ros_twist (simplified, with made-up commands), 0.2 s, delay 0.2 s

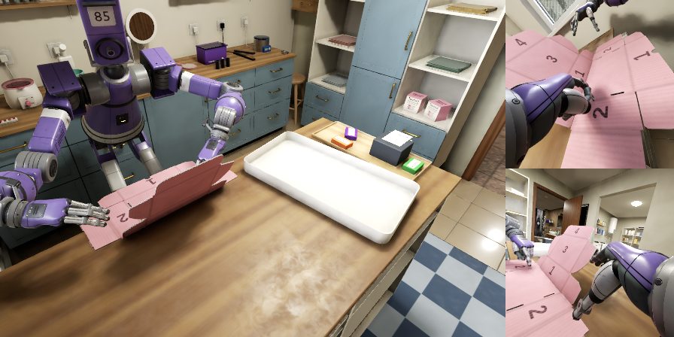R 656 -280 112, 7 68 -73, 69 50 52, 96, tips 15 -12 123, 21 104 125, 4 106 126, -13 106 122. L 578 106 22, 8 -14 -99, -49 86 -17, 0, tips 33 -78 94, 28 -107 122, 6 -40 64, -10 -38 59. Base. Camera 1333 -301 685, -62 51 -60, 62 78 3

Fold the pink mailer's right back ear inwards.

right_twist: {linear: {x: 0.022, y: -0.022, z: -0.046}, angular: {x: -0.41, y: -0.06, z: 0.12}}
right_gripper: {position: 0.096}
right_thumb: {thumb_x: 0.000, thumb_y: 0.000, thumb_z: 0.000}
right_index: {index_x: 0.000, index_y: 0.000, index_z: 0.000}
right_middle: {middle_x: 0.000, middle_y: 0.000, middle_z: 0.000}
right_ring: {ring_x: 0.000, ring_y: 0.000, ring_z: 0.000}
left_twist: {linear: {x: 0.031, y: -0.163, z: 0.001}, angular: {x: 0.00, y: 0.01, z: -0.58}}
left_gripper: {position: 0.000}
left_thumb: {thumb_x: 0.000, thumb_y: 0.000, thumb_z: 0.000}
left_index: {index_x: 0.000, index_y: 0.000, index_z: 0.000}
left_middle: {middle_x: 0.000, middle_y: 0.000, middle_z: 0.000}
left_ring: {ring_x: 0.000, ring_y: 0.000, ring_z: 0.000}
cmd_vel: {linear: {x: 0.000, y: 0.000}, angular: {z: 0.00}}
